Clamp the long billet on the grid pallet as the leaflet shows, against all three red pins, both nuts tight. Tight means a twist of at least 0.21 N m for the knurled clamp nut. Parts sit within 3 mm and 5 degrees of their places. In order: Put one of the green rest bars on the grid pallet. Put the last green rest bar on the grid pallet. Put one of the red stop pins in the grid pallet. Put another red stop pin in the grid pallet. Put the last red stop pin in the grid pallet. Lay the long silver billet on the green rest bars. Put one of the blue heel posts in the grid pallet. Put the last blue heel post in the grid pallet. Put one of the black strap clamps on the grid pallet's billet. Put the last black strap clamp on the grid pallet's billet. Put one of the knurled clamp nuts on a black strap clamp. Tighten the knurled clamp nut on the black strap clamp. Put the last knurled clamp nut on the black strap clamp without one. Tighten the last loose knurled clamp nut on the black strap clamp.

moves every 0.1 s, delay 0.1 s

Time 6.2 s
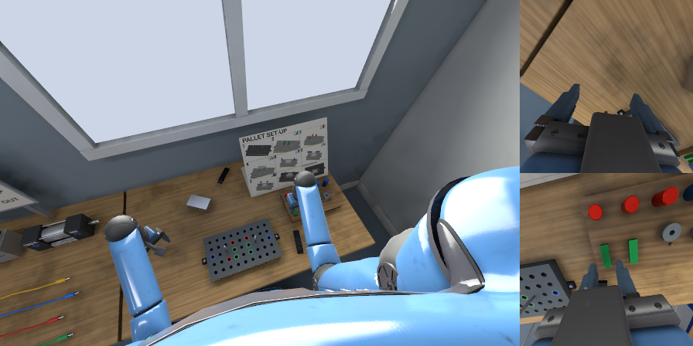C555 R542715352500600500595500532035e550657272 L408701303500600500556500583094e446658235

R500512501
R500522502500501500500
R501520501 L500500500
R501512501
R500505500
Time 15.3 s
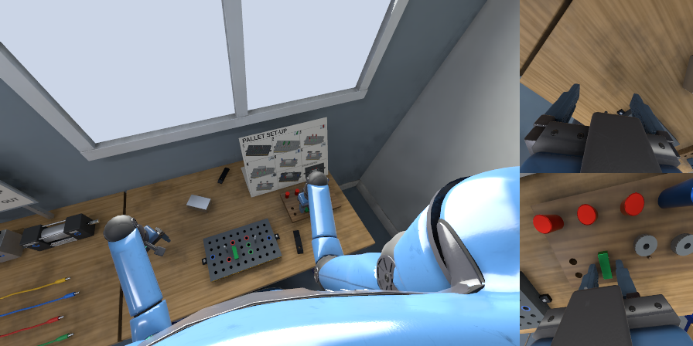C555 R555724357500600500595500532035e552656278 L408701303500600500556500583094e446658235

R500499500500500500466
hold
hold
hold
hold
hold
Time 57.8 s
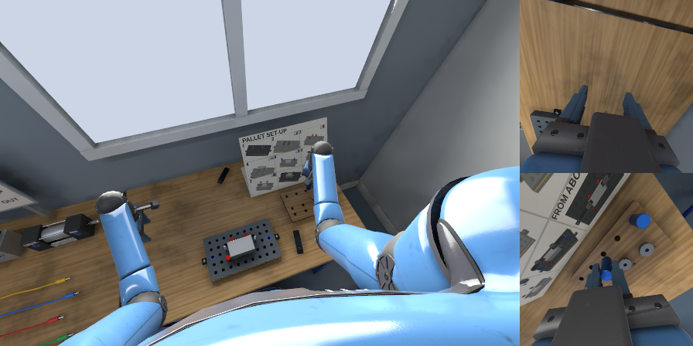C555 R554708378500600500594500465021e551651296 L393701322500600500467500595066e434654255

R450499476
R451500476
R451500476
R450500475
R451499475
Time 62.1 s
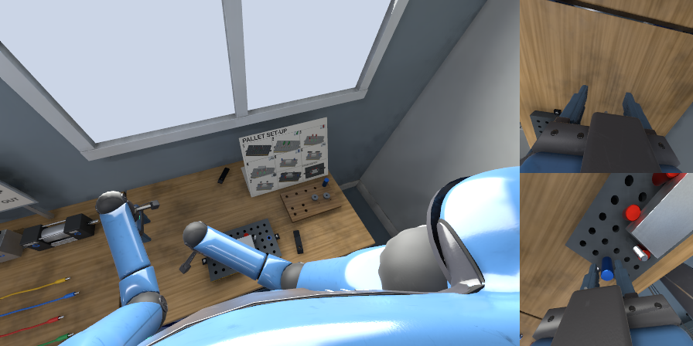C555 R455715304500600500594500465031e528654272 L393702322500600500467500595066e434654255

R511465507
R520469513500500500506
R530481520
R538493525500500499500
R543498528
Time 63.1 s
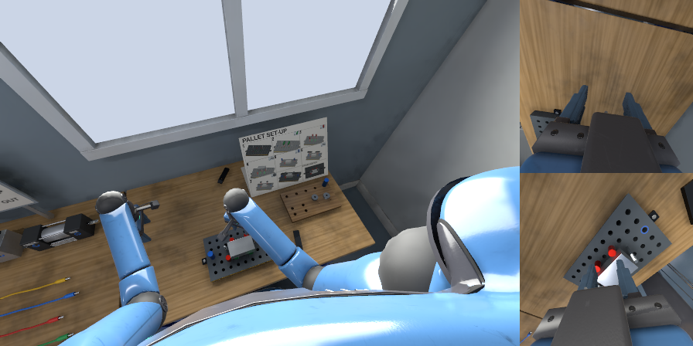C555 R487700326500600500594500465037e543657270 L393701322500600500467500595066e434654255

R545503530
R545503530
R545503530
R545503530
R545503530
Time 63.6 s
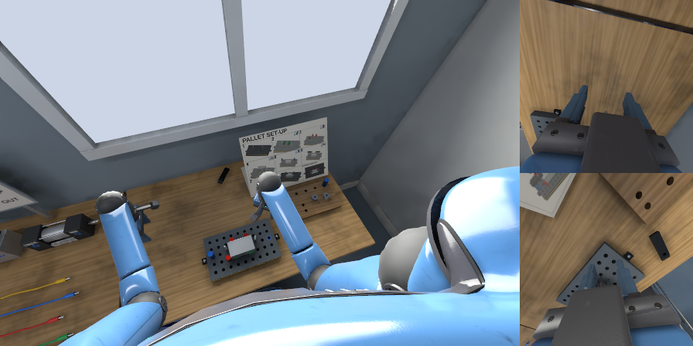C555 R514701344500600500594500465037e547657273 L393701322500600500467500595066e434654255

R545503530
R544503531
R545503531
R545503530
R545503530
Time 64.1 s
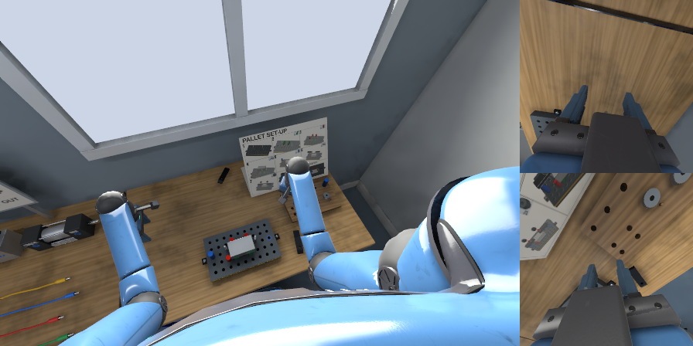C555 R536703359500600500594500465037e548656281 L393701322500600500467500595066e434654255

R545503530
R545502530
R545502530
R545503530
R544503530
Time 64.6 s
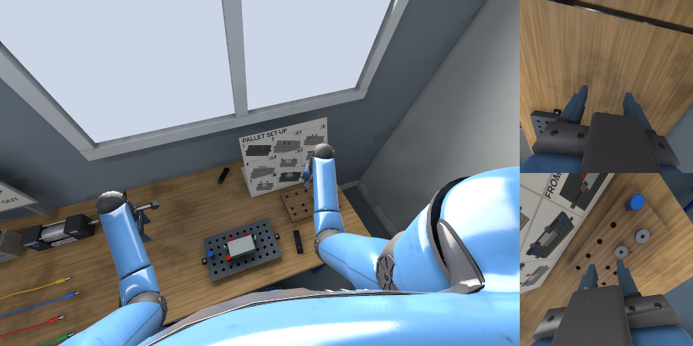C555 R563705377500600500594500465037e556649300 L393701322500600500467500595066e434654255

R542502529
R535501523
R525500516
R512500508
hold
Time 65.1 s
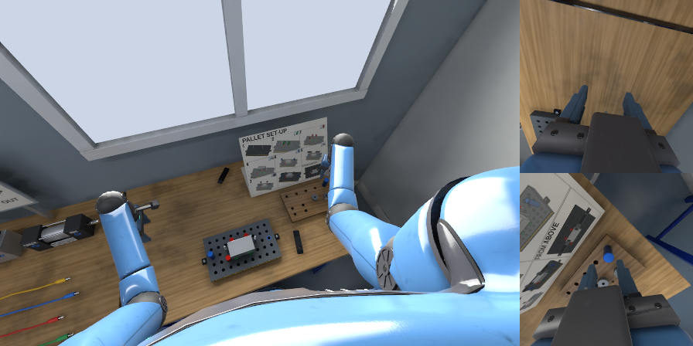C555 R581706389500600500594500465037e563642312 L393701322500600500467500595066e434654255

R500499500
hold
R500502500
R500511500
R501519501
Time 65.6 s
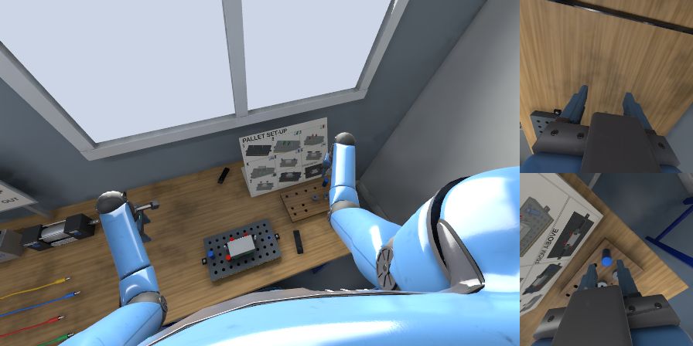C555 R582707390500600500594500465037e563642312 L393702322500600500467500595066e434654255

R501520501
R500518500
R500512500
R500506500
R500503500
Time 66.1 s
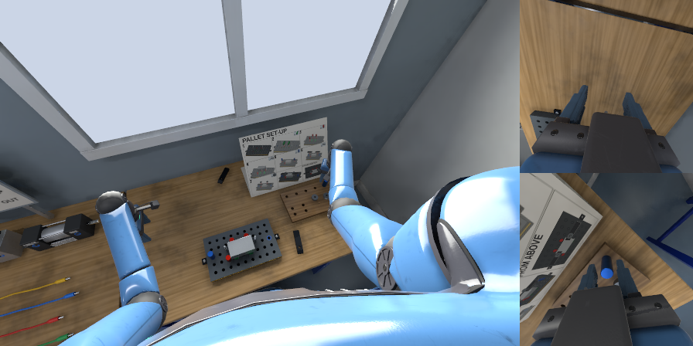C555 R582716390500600500594500465037e564641314 L393701322500600500467500595066e434654255

hold
hold
R500499499500500500463
hold
hold
hold
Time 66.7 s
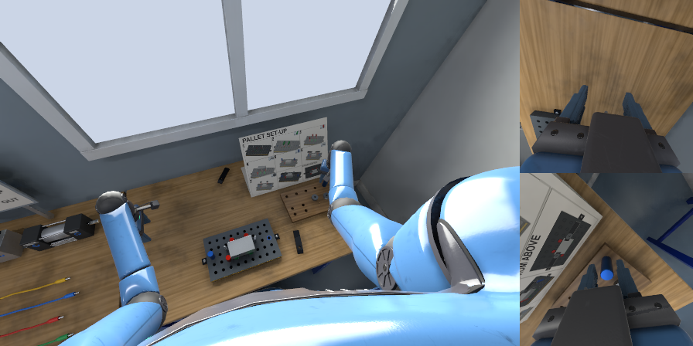C555 R582716390500600500594500465037e564641314 L393702322500600500467500595066e434654255

hold
hold
hold
hold
R500491500
R499482500
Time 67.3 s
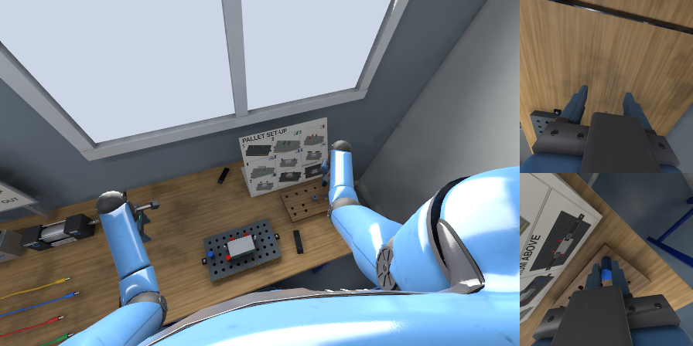C555 R582716390500600500594500465021e564641314 L393701322500600500467500595066e434654255

R494479495
R488481488
R478485478
R469489471
R465494467
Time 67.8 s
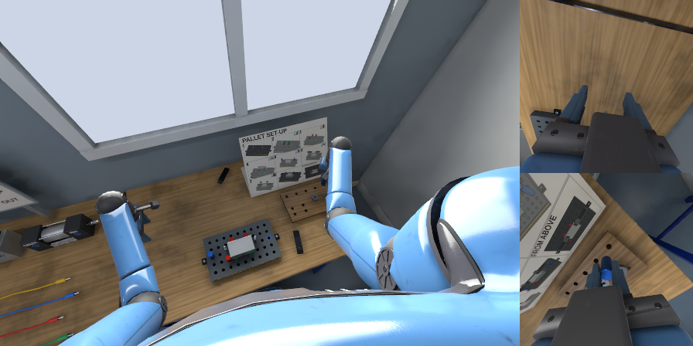C555 R575707383501600500594500465021e558648302 L393701322500600500467500595066e434654255

R464497465
R464500465
R464501466
R464501466
R463502465
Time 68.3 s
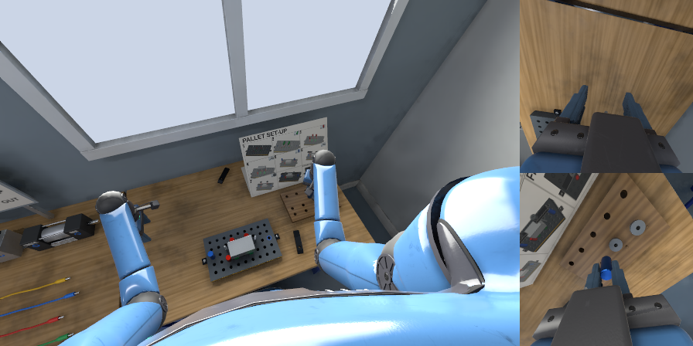C555 R555706364501600500594499465021e551655282 L393701322500600500467500595066e434654255

R463502465
R464502465
R464502466
R464502466
R464502466
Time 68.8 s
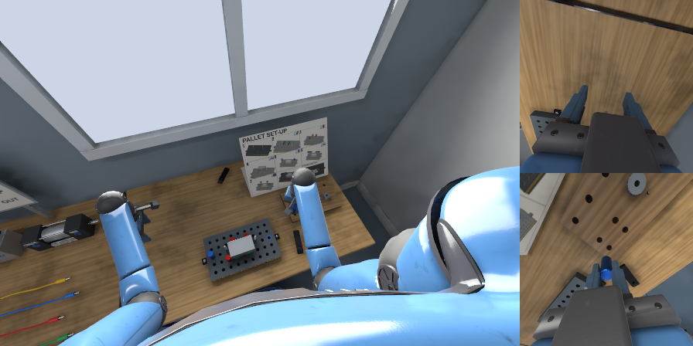C555 R537707347501600500594499465021e550657269 L393702322500600500467500595066e434654255

R464502466
R464501466
R465502468
R472504475
R481504482
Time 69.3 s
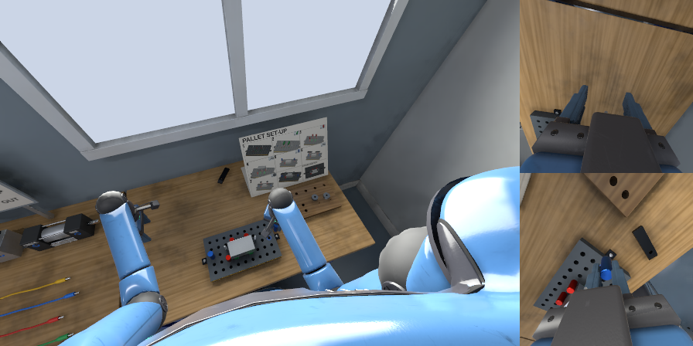C555 R516708327501600500594499465021e554658257 L393701322500600500467500595066e434654255

R490503491
hold
hold
R500499500
R500500500
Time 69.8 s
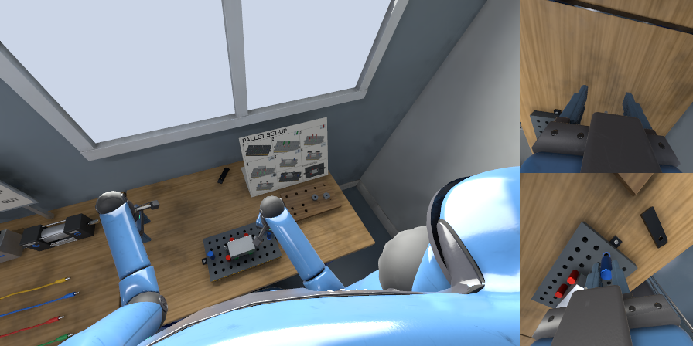C555 R512709323500600500594500465021e555657256 L393702322500600500467500595066e434654255

R500504500
R500508500
R500510499
R500509499
R500508500
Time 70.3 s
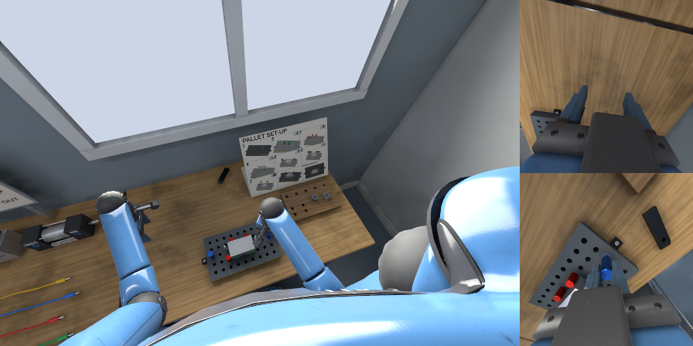C555 R512713323500600500594500465021e555657256 L393702322500600500467500595066e434654255

R500507500
R500503500
hold
R500500500
hold
R500501500500500500514
R500501500500500500510 L500500500
hold
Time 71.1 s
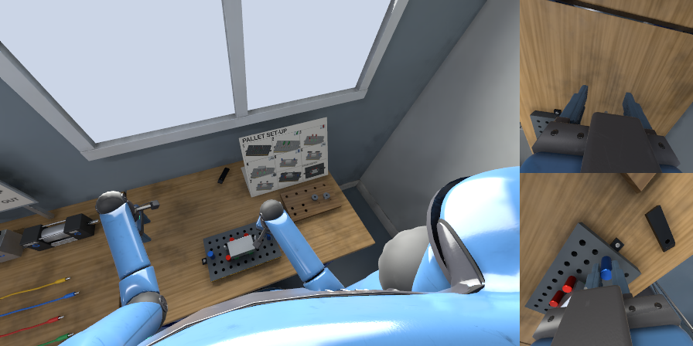C555 R512715324500600500594500465021e555658256 L393701322500600500467500595066e434654255

hold
R500500500
hold
hold
hold
R502487502500499500516
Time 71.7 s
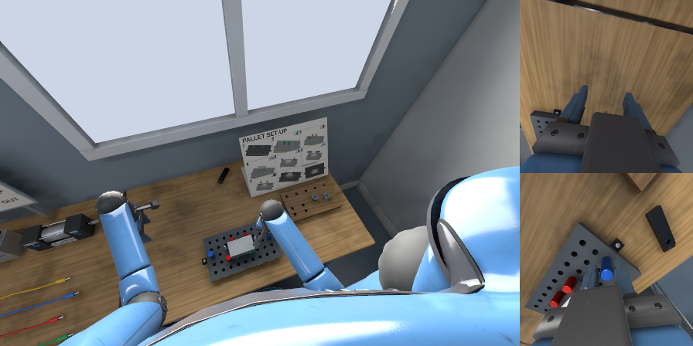C555 R512715323500600500594500465031e555657256 L393702322500600500467500595066e434654255

R505476505500497500500
R514479511500492500500
R526490514500487500500
R537501507500484500500
R543511497500482500500
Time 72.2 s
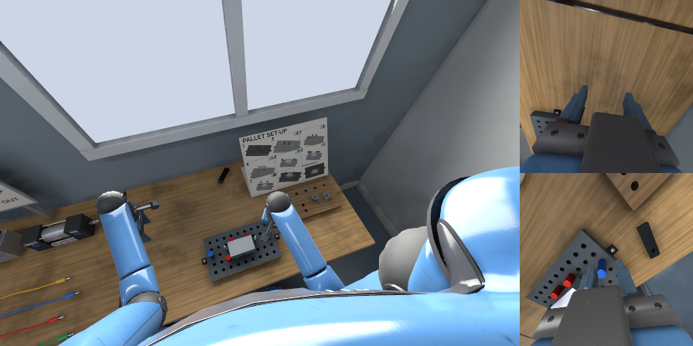C555 R521708328500600500598500479048e554657255 L393702322500600500467500595066e434654255

R544521488500482500500
R540527484500483499500
R532525485500486499500
R522518489501490499500
R511510494
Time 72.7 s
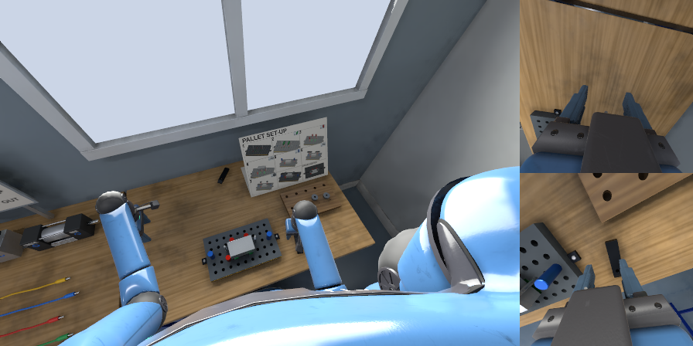C555 R541719323499600500600501509047e554656243 L393701323500600500467500595066e434654255

R504504498
hold
hold
R501511499
R502520498
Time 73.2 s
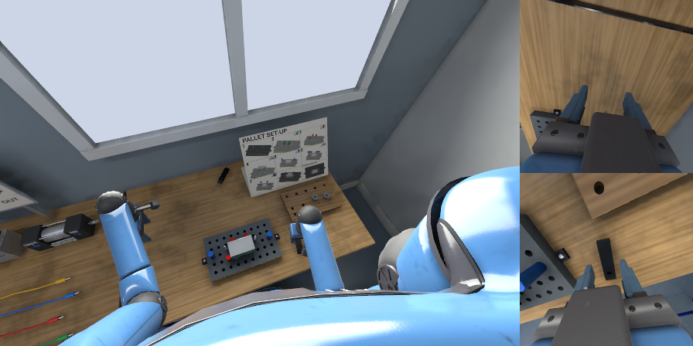C555 R543721321500600500599500511047e554656242 L393702322500600500467500595066e434654255

R502518499
R501511500
hold
hold
R500500499500500500460
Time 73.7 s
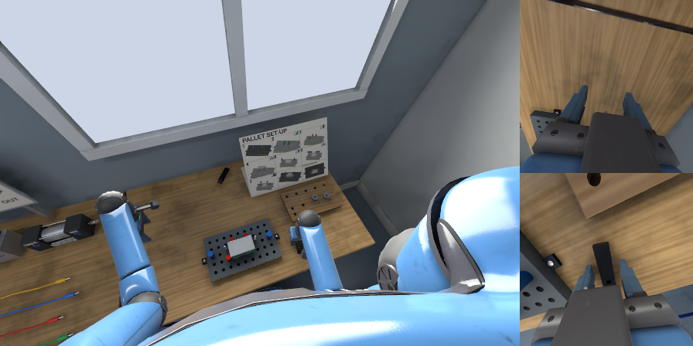C555 R543728321500600500599500511047e554656243 L393702322500600500467500595066e434654255

R500500499500500500460
R500500500500500500460
hold
hold
R500499500500500500463
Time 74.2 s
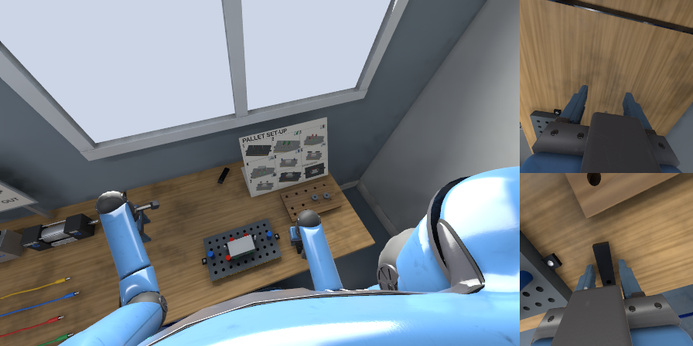C555 R543728321500600500599500511030e554656243 L393702322500600500467500595066e434654255

hold
hold
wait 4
R494486499500496500500
R486473498500492500500
R476466495500485500500
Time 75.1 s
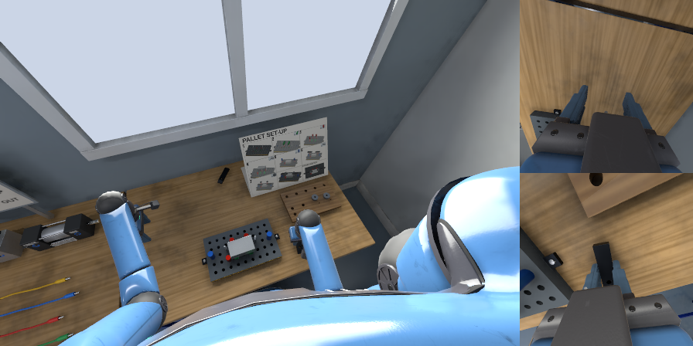C555 R542726321500600500599500514025e554656242 L393702322500600500467500595066e434654255

R467465494500479500500
R463465494499476501500
R461466494499474501500
R458470493499473500500
R456474493500472500500
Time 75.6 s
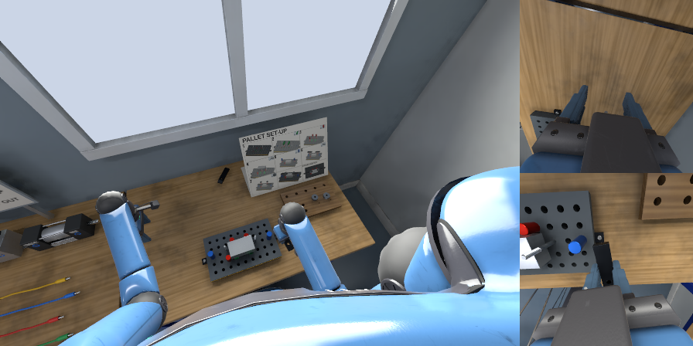C555 R525707318500600501587499550025e559656246 L393702323500600500467500595066e434654255

R453482492500470501500
R451489492499468501500
R449494491499467500500
R448497491500467500500
R448499492500467501500
